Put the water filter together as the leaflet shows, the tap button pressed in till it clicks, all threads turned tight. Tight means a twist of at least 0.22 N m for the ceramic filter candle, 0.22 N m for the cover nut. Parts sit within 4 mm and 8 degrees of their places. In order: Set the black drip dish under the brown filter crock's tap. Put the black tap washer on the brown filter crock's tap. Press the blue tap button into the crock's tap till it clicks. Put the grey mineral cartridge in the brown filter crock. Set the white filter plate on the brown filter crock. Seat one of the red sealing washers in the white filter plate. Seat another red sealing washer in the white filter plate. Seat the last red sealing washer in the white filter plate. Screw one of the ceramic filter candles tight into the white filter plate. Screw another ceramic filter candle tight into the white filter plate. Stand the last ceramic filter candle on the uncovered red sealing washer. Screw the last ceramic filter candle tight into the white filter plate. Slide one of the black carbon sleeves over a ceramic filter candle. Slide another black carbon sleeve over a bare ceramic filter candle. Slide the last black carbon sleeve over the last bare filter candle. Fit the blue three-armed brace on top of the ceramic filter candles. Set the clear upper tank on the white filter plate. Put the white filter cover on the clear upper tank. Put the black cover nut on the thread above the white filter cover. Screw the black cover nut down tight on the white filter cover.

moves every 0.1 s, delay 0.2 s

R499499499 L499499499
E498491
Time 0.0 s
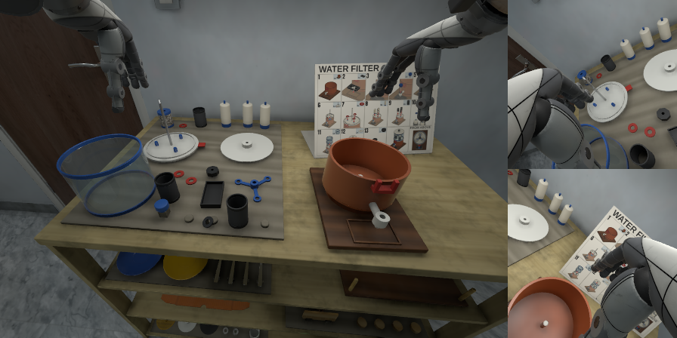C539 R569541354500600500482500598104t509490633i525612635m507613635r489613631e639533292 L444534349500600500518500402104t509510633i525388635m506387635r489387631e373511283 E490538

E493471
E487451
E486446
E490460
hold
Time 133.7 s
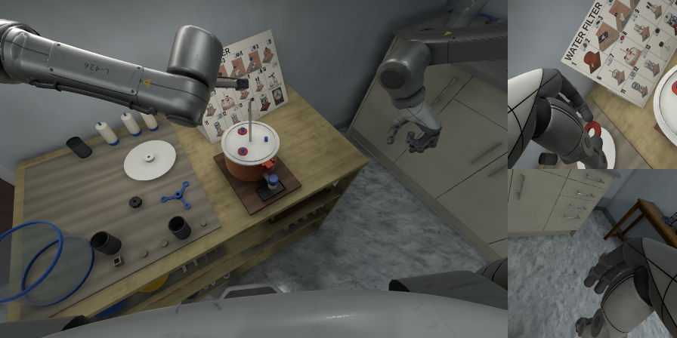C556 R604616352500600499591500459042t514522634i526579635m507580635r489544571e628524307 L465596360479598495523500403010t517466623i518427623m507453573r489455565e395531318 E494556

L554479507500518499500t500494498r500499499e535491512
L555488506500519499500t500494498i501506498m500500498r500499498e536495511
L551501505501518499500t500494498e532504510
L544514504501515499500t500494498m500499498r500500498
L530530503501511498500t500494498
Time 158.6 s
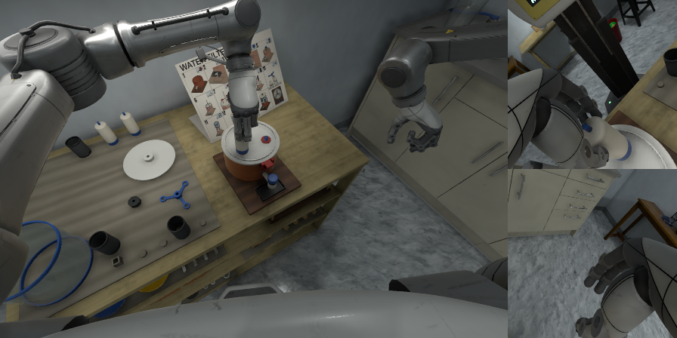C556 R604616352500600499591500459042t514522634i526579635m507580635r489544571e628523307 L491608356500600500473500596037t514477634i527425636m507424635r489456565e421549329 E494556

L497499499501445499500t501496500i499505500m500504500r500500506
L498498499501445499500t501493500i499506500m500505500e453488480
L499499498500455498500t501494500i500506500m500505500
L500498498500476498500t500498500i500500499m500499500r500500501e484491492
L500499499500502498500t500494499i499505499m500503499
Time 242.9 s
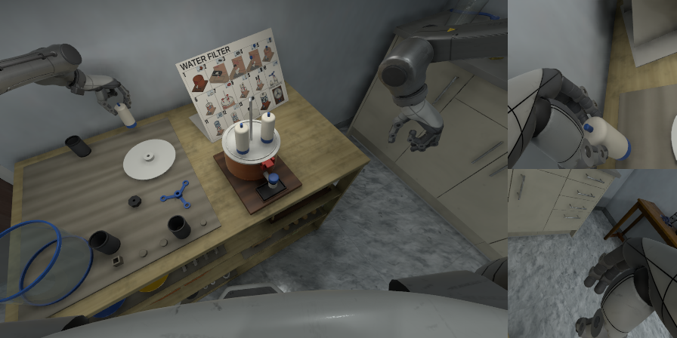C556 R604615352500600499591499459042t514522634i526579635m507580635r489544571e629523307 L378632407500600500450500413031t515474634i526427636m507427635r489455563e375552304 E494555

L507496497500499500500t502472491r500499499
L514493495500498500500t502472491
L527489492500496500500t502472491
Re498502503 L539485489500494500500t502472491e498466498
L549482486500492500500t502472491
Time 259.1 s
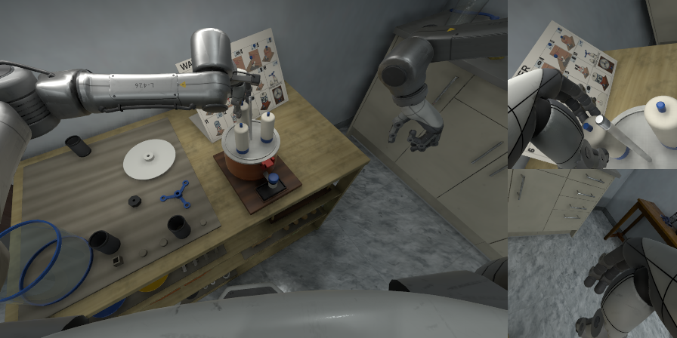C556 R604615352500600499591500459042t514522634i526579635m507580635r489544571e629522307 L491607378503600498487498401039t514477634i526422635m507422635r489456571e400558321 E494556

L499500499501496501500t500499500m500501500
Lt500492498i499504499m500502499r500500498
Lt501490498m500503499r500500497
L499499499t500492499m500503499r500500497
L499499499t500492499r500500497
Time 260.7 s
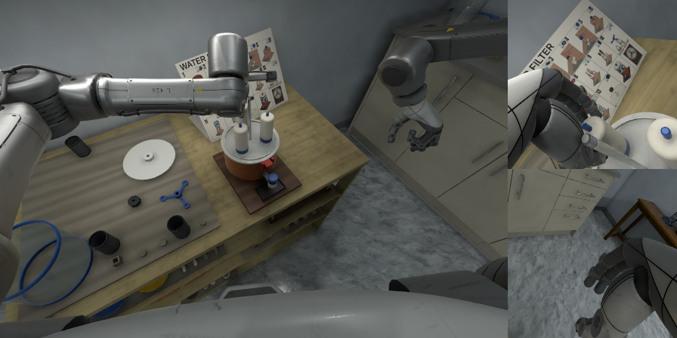C556 R604615352500600499591500459042t514522634i526579635m507580635r489544571e628522307 L490608379502600499504499400032t515474634i526426635m507425635r489455561e405560323 E494555

L499500500500553499500t501484496
L499500500499550499500t501484496e493474498
L499500500499547499500t501484496
L499500500500545499500t501484496
L499500500500545499500t501485496
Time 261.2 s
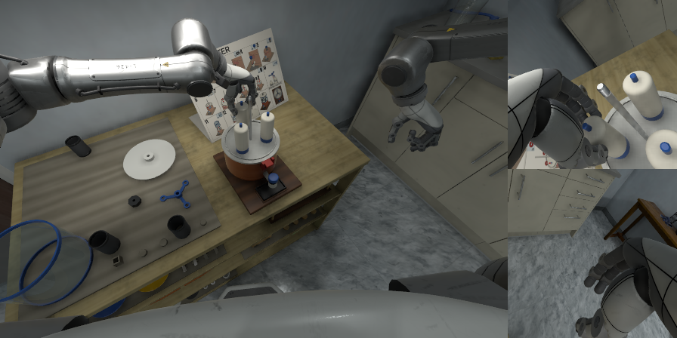C556 R604615352500600499591500459042t514522634i526579635m507580635r489544571e628522307 L490608379499600498422498438032t515473634i526425635m507425635r489454560e395550319 E494556

L499500500499548499500t500493498i499504499m500503499
L500500499499552499500t500501500i500501500m500501500
L500500499499541499500i499500500m500499500
L500500498499521500500t500501500i500499500
L499499498500493501500t500501500m500499500
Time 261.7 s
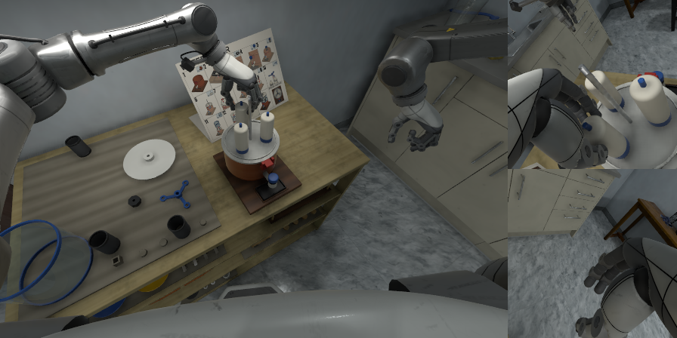C556 R604615352500600499591500459042t514522634i526579635m507580635r489544571e628522307 L490608379499600499403499523034t515474634i526424635m507424635r489454560e407552325 E494556

L498499498501465501500t500501500i500499500m500498500
L497499498501452500500t499504500i500497500m500496500
L498498498500451499500t499503500i500497500m500497500e468485487
L500498498500454499500i500497500
Re498501503 L502499498501455499500i500499500e485510492
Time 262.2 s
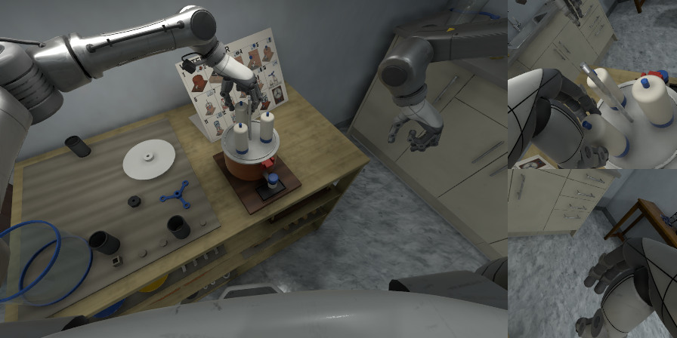C556 R604615352500600499591500459042t514522634i526579635m507580635r489544571e628522307 L490608379498600498400498497039t514477634i526421635m507421635r489454560e401551322 E494555

L502499497501455499500r500501502e492537493
L499499498501451499500m500499500r500502505
L499499498502448500500t500499500i499501500m500501500r500503511
L501498498502446500500t501496500i499505500m500504500
L501499498501447500500
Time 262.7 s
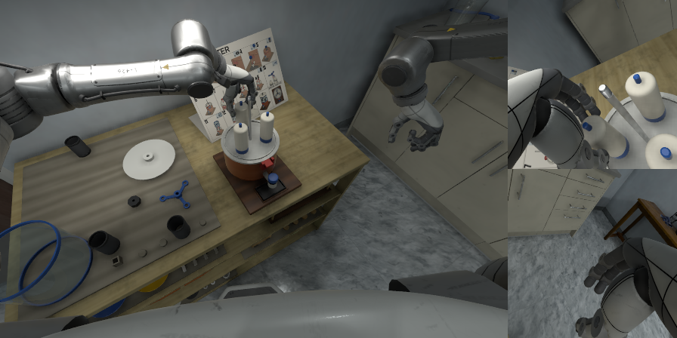C556 R604615352500600499591500459042t514522634i526579635m507580635r489544571e628522307 L490608378500600496439497421043t514479634i526419635m507420635r489455562e395557318 E494555

L501498499501463500500t501496500i500505500m500505500
L500498499501484501500t500497500i500505500m500505500
L499499499501513501500t500499500i500501500m500501500
L499499499500539501500t500492499i500502499m500502499r500500499
L498499498500552500500t501486497i499505498m500504498r500500497e470485489
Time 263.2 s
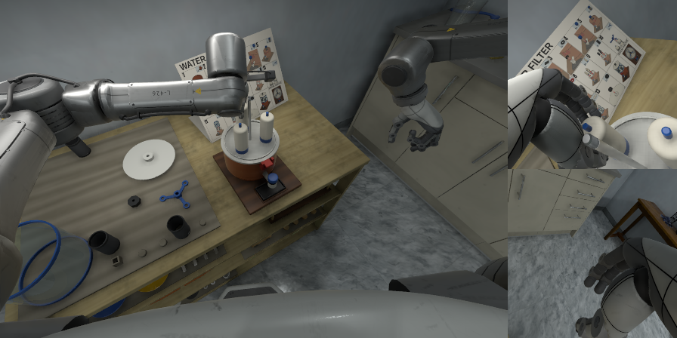C556 R604615352500600499591500459042t514522634i526579635m507580635r489544571e628522307 L490608378503600499509499400035t514476634i526424636m507425635r489457571e405564322 E494555

L499499499500555499500t501483496i499508498m500506498
L500498499500553499500t501486496m500507497r500500497
L500499499500549498500t501485496i499510498m500509497r500500497
L499499500500547498500t501485497m500508498r500500497
L499498500500547499500t501485496r500500497
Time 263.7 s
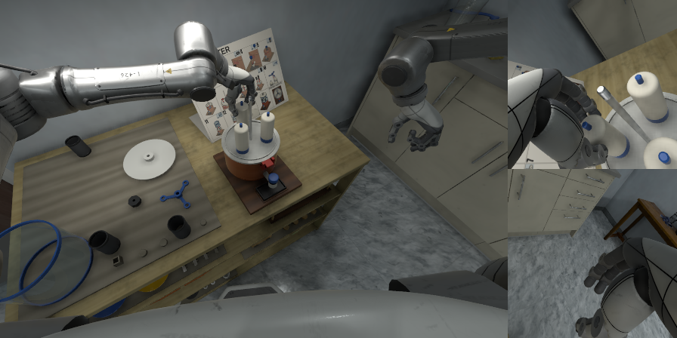C556 R604615352500600499591500459042t514522634i526579635m507580635r489544571e629522307 L490608378499600498428498430033t515473634i526424635m507424635r489457568e395556319 E494556

L500498499500549499500t500490498i499506499m500505499r500500499
L500498499499552499500t500498500i500501500m500501500r500500501
L500498498499548499500t500501500i500499500m500500499r500500502
L501498497499529500500m500499500
L500498498499504500500t500501500i500499500
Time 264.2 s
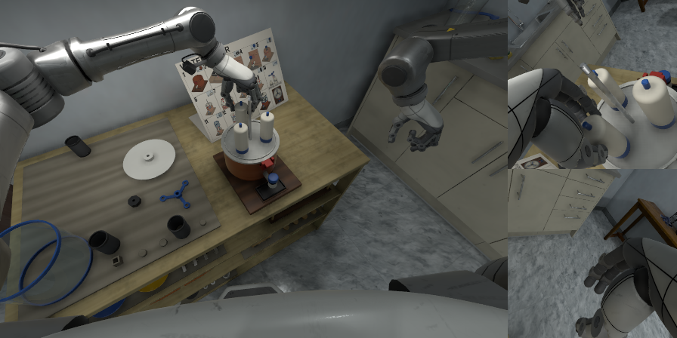C556 R604615352500600499591500459042t514522634i526579635m507580635r489544571e628522307 L490608379499600499401499515033t515474634i526424635m507425635r489457565e405554324 E494556

L499498498500476501500m500499500
L498499498500456501500t500502500i500497500m500497500e464493487
L498499498501450500500
L499499498501451499500
L500499497501453499500m500499500r500500501e481507490
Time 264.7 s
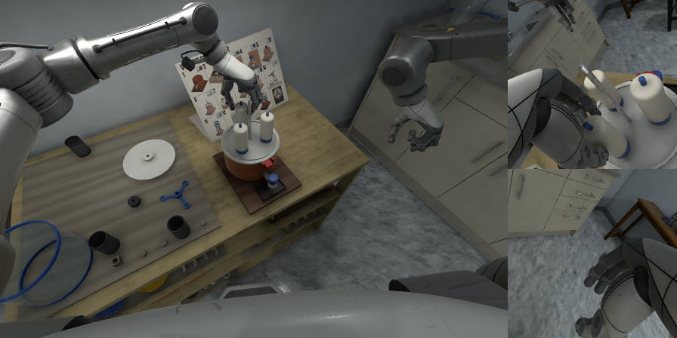C556 R604615352500600499591500459042t514522634i526579635m507580635r489544571e628522307 L490608379498600498400498505038t514476634i526422635m507423635r489457567e403553323 E494556

L501499497501453499500t500501500i500499500m500499500r500500503e492535492
L500499498501451499500t500502500m500498500r500500503e502543495
L499499499501448499500t500500501m500500501r500500504
L500499499502446500500t501496500i500504500m500504500r500500502
L501499499502445501500t501495500i500505500
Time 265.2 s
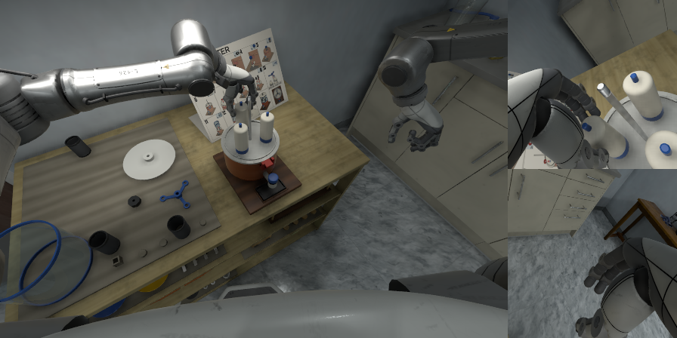C556 R604615352500600499591500459042t514522634i526579635m507580635r489544571e628522307 L490608378500600497436498424042t514478634i526420635m507420635r489457569e395561318 E494556

L500499498501458501500t501494500m500505500e531509511
L500499499501480501500t500501500i500505500m500505500
L499499499501494501500t500499500i499500500m500501500
Lt501492499i499502500m500502499r500500499
Lt501484497i499504499m500504498r500500497
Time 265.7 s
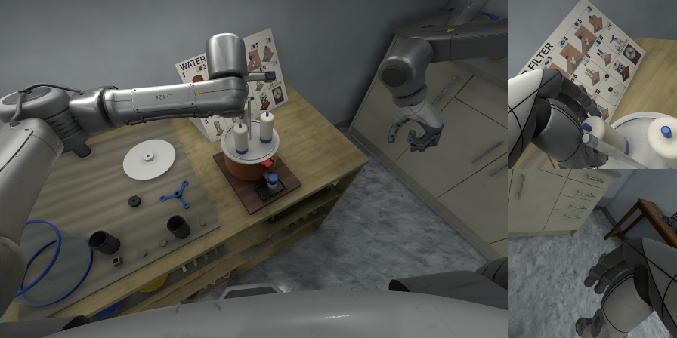C556 R604615352500600499591500459042t514522634i526579635m507580635r489544571e628522307 L490608378502600499509499400035t514476635i526424635m507424636r489457571e406568322 E494555

Lt502481495i499508498m500507497
Lt501483496r500500497
L500499500500514500500t501482496i499510498m500508498r500500497
L500499500500536500500t501482496r500500497
L498499499500550500500t501482495i499509498r500500497
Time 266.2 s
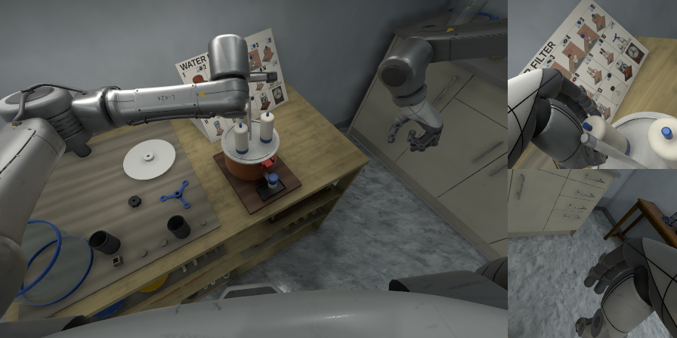C556 R604615352500600499591500459042t514522634i526579635m507580635r489544571e628522307 L490608378502600500510499400033t515474634i525425635m507425635r489457568e407568322 E494556

L498500499500554499500t501481495r500499497e472480491
L499500499499553499500t501482496r500499497
L499499499499552499500t501482496r500499497
L499500499499550499500t501482496r500499498e506487505
L498500499500549499500t501482495
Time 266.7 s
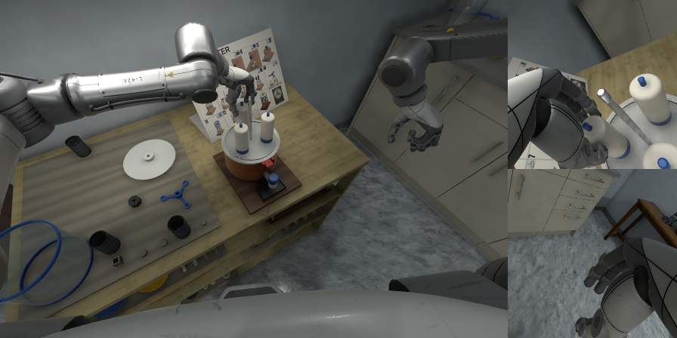C556 R604615352500600499591500459042t514522634i526579635m507580635r489544571e629522307 L490608379499600498431498427032t515474634i526425635m507426635r489456563e395559318 E494556

L499499499500550499500t501488498i499506499m500505499
L500500499499553499500t500497500i500502500m500501500
L500499498499548499500t500501500i500499500m500499500r500501501
L500499498499530500500
L499499498499505500500t500501500i500499500m500499500
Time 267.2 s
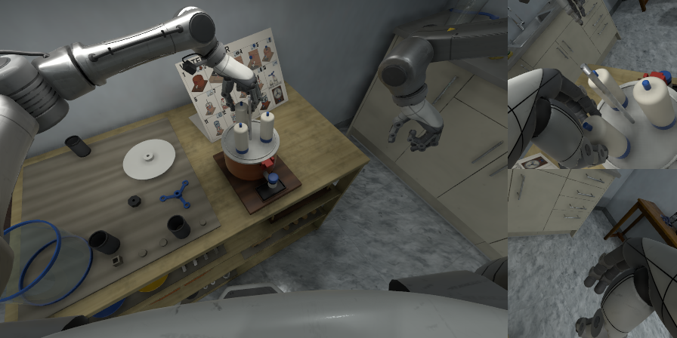C556 R604615352500600499591500459042t514522634i526579635m507580635r489544571e628522307 L490608379498600499401499515033t514474634i526424636m507425635r489455561e405556324 E494556

L498499498500475501500i500499500m500499500
L497499498500455501500t500503500i500496500m500496500e463495487
L497499498500449500500t499504500i500495500m500495500r500500503
L499499498501449499500r500501506e470497486
L501499498501450499500i500499500r500501506e483524488
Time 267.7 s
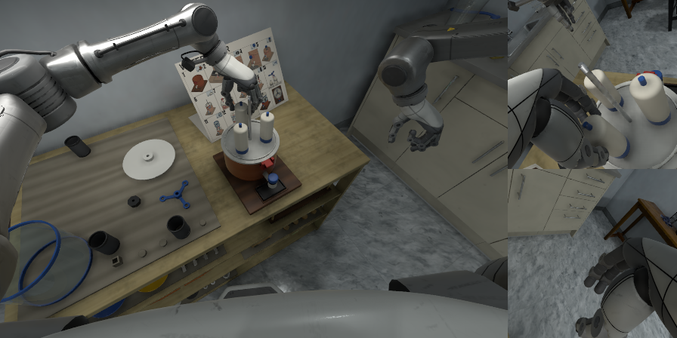C556 R604615352500600499591500459042t514522634i526579635m507580635r489544571e628522307 L490608379498600498400498504038t514476635i526422636m507423635r489456562e403556322 E494555

L501499498501449499500r500500505e496541491
L500499499502447499500r500500503
L500499498502446500500t501497500i500502500m500502500r500500503
L500499498501446500500t501493500i500505500m500505500
L500499498501448500500i500505500m500505500
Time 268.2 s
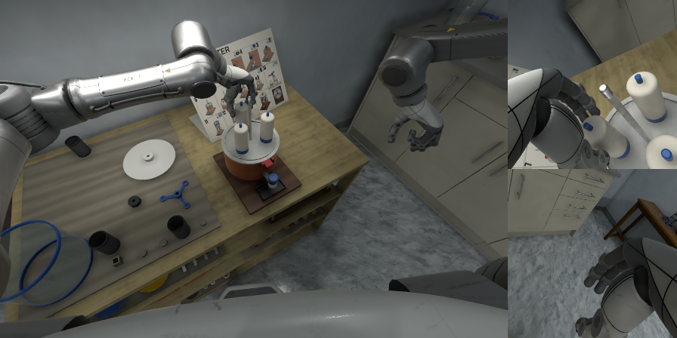C556 R604615352500600499591500459042t514522634i526579635m507580635r489544571e628522307 L490608379501600497440498420045t513480635i526418636m507419635r489457570e396566317 E494555

L500499499501464501500t501494500i500505500m500505500
L500499499501487501500t500500499i500505500m500505500
L499499499501517501500t501493498i500502499m500502499r500500499
L498500499500541501500t501486497i499504499m500504498r500500497
L498499499500552500500t502479495i499507498m500506497e469483491
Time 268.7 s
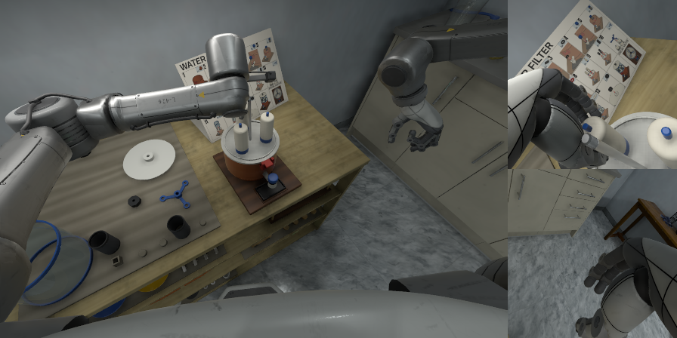C556 R604615352500600499591500459042t514522634i526579635m507580635r489544571e628522307 L490608378503600499508499400035t514476635i526425636m507424636r489457572e408573321 E494556

L498499499500554499500t502481496r500500497
L499499500500554499500t501483496i499509498m499508498r500500497
L499499500500553499500t501484496r500500497
L499499500500552499500t501484496r500500497
L499499500500551499500t501485496i499508498m500507498r500500497
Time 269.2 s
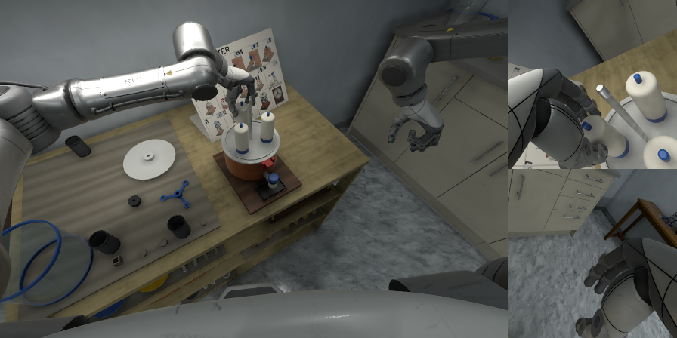C556 R604615352500600499591500459042t514522634i526579635m507580635r489544571e628522307 L490608378499600497426498433033t515473634i526424635m507424635r489457568e396564318 E494556

L499499500499552499500t500493499i500504499m500503499r500500499
L500499499499553499500t500501500i500499500m500499500r500500502
L500498498499540499500
L500498498499519500500t500501500
L499499498500490501500i500499500m500499500
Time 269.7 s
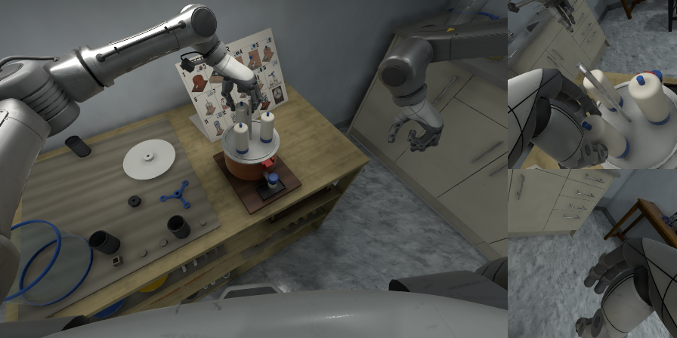C556 R604615352500600499591500459042t514522634i526579635m507580635r489544571e628522307 L490608379499600499403499524034t515474634i526423635m506424635r489457565e408559324 E494556

L498499498500463501500t500501500i500498500m500498500
L497499498500449500500t499504500i500496500m500496500
L498499498501447499500t499504500
L500499498501447499500e477511487
L501499498501447499500r500500502e490525490
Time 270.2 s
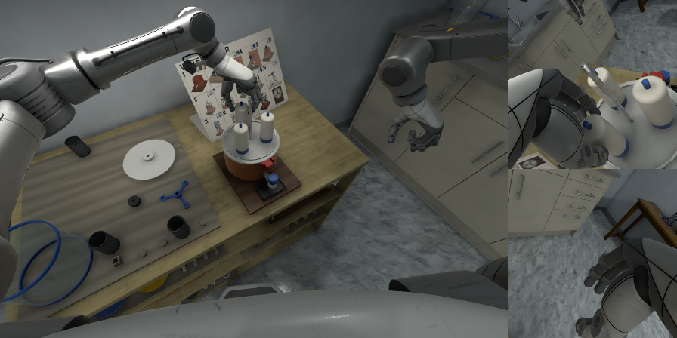C556 R604615352500600499591500459042t514522634i526579635m507580635r489544571e628522307 L490608379498600497400498494039t514476634i526420635m506421635r489457567e402559321 E494555

L501499498501446499500r500500503
L500499498501445499500t500499500r500500504
L500499498502445500500t501495500i500504500m500504500
L500499498502446501500i500505500
L500498499501458501500t501495500i500505500m500505500
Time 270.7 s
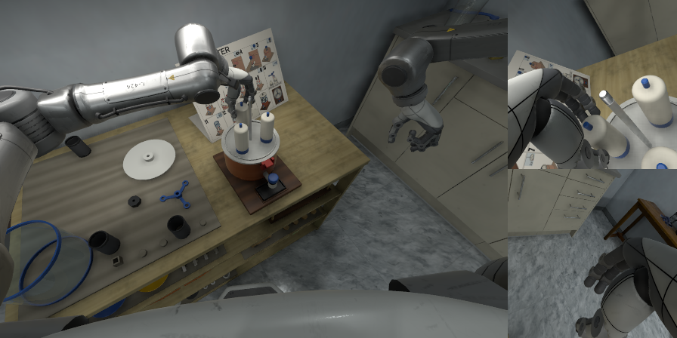C556 R604615352500600499591500459042t514522634i526579635m507580635r489544571e628522307 L490608378501600497452498412044t514479634i526419635m506419635r489457569e397568318 E494555

L500499499501479501500t501496500i500505500m500505500
L500499499501493501500t500500499i500505500m500505500
Lt500496499i499501500m500501500
Lt501488498i499503499m500503499r500499498
Lt502481496i499506498m500505497r500500497
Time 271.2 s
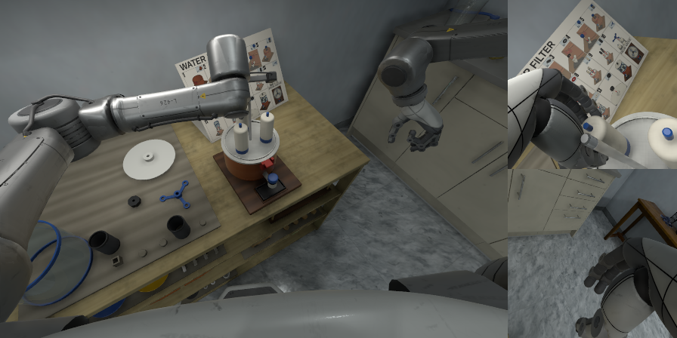C556 R604615352500600499591500459042t514522634i526579635m507580635r489544571e628522307 L490608378502600500510499401035t514476634i526425636m506425636r489457571e408574321 E494555

Lt502482496i499507498m500506497r500500497
L499499499500515500500t501482495i499509498m500508497r500500497
L499499500500537500500t501482496r500500497e472489492
L499499500500550500500t501482496r500500497
L499499499500554499500t501482496r500499497
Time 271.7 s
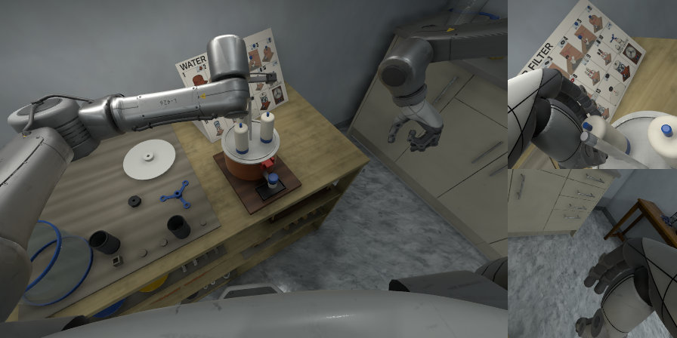C556 R604615352500600499591500459042t514522634i526579635m507580635r489544571e628522307 L490608378501600499502499400032t515474634i526425635m506426635r489456567e407573321 E494556

L499499499499554499500t501482496r500499497
L499499499499553499500t501483496r500499497
L499499499500552499500t501483496
L499500499500551498500t501483496r500499498
L499499499499552498500t500490498i499505499m500504499r500499500
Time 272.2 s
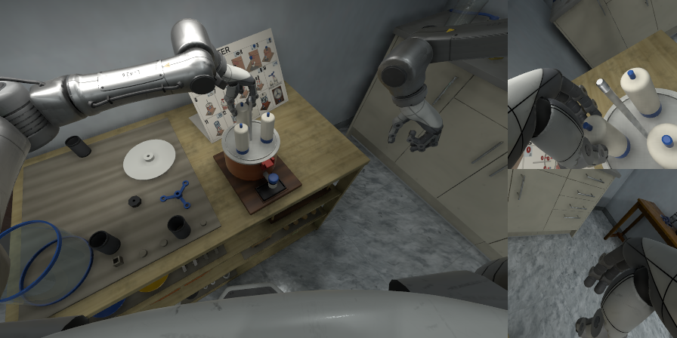C556 R604615352500600499591500459042t514522634i526579635m507580635r489544571e628522307 L490609379498600498418497443032t515473634i526425635m506426635r489455563e396562318 E494556

L499499499499554499500t500499500i500501500m500501500r500500501
L500499498499545499500t500501500i500499500m500499500
L500499498499525500500t500501500
L499499498500499501500t500501500i500499500m500499500
L498499498500470501500i500499500m500499500
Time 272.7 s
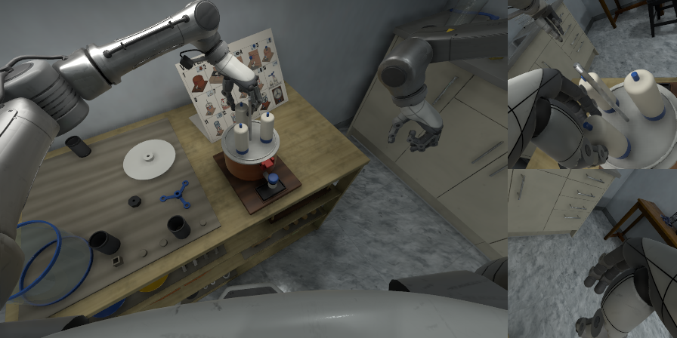C556 R604615352500600499591500459042t514522634i526579635m507580635r489544571e628522307 L490609379499600499406500533034t514475634i526424635m506425635r489455562e411559325 E494556

L497499498500452500500t499504500i500496500m500496500
L497499498500448499500i500496500m500496500r500501504
L499499497501448499500i499496500m500496500r500501506e474506487
L501500497501447499500i499499500r500501506e486521489
L501499498501446499500r500501505
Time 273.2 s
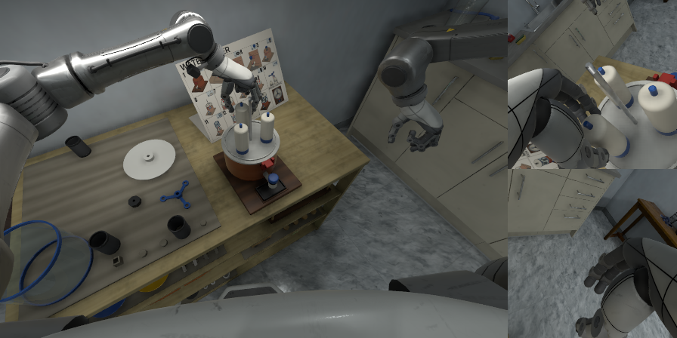C556 R604615352500600499591500459042t514522634i526579635m507580635r489544571e629522307 L490609379498600497402498480042t514479634i526420635m506421635r489455563e399559320 E494556

L500499499501445499500
L500499499501445500500t501496500i500503500m501502500r500500502
L500499498501445500500t501494500i500505500m501504500
L500498498502453501500i500505500m500505500
L500499499501473501500t501495500i500505500m500505500
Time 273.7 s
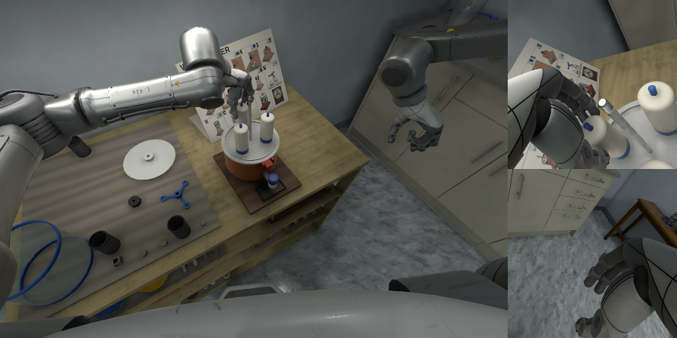C556 R604615352500600499591500459042t514522634i526579635m507580635r489544571e628522307 L490609379502600497465498406044t514479634i525419635m506419635r489457571e400570318 E494555

L499499499501499501500t500501500i500505500m500505500
L498500499500527501500t500498499i500502500m500501500
L498500499500546501500t501492498i500502499m500502499r500500499
L499499498500554500500t501485497i499505499m500504499r500500497e471482492
L499499499500555499500t502481496i499509498m500507498
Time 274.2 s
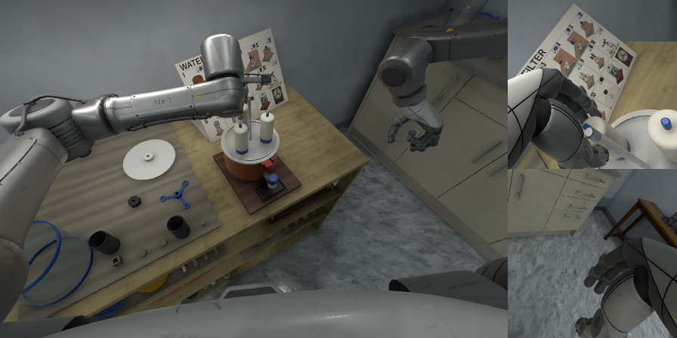C556 R604615352500600499591500459042t514522634i526579635m507580635r489544571e628522307 L490609379502600499490499400035t514477634i526425636m507425635r489457571e404573320 E494556

L500499499500553499500t501483497r500500497
L499499499499552499500t501484496i499511497m500508497r500500497
L499499500499552499500t501484496r500500497
L500499500499552498500t501489497i499508498m500506498
L500499499499553499500t500496499i500502500m500501500r500500501
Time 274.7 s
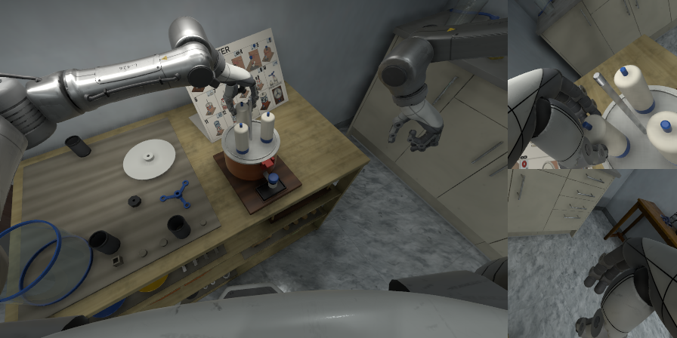C556 R604615352500600499591500459042t514522634i526579635m507580635r489544571e628522307 L490609379498600498411497455032t515473634i526424636m507425635r489456567e396561319 E494556

L500498498500550499500t500499500i500499500m500499500r500500502
L500498498499532499500t500501500i500499500m500499500
L500499498499508500500i500499500m500499500
L498499497500478501500t500501500i500499500m500498500
L497499498500456501500t500502500i500497500m500496500
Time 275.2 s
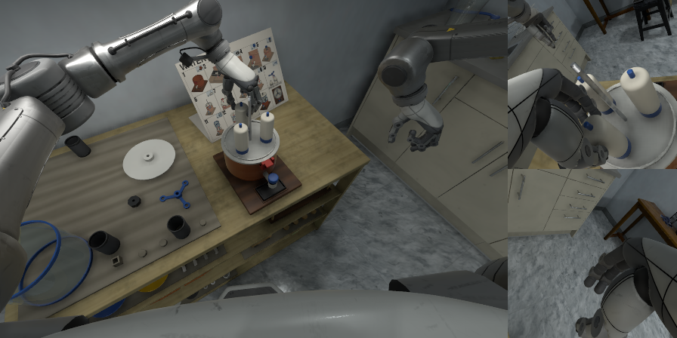C556 R604615352500600499591500459042t514522634i526579635m507580635r489544571e628522306 L490609379499600499408499538035t514475634i526423636m507424635r489457567e412559325 E494555

L497499498500448500500t499505500i500496500m500495500r500500502
L499499498501447499500t499504500r500500503
L501499497501447499500r500500503e481518487
L501499498501446499500r500500502
L500499499501446499500
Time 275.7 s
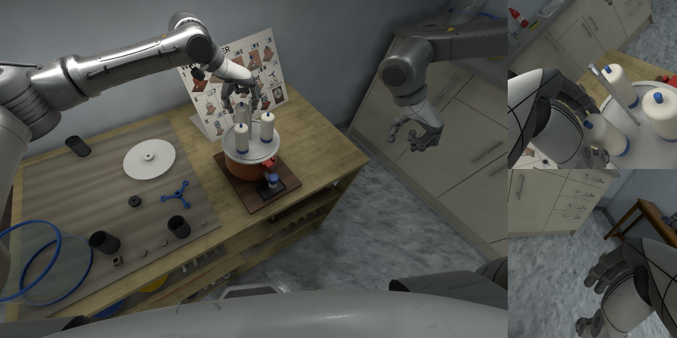C556 R604615352500600499591500459042t514522634i526579635m507580635r489544571e629522307 L490609379498600497406497467044t514479634i526419636m507419635r489457569e397559320 E494556

L500499498502445499500t500497500i500502500m500501500r500500501
L500499498502445500500t501495500i500505500m500505500
L500499499501449501500t501495500i500505500m500508500
L500499499501467501500t501495500i500506500m500504500
L500499499501486501500t500501500i500506500m500505500
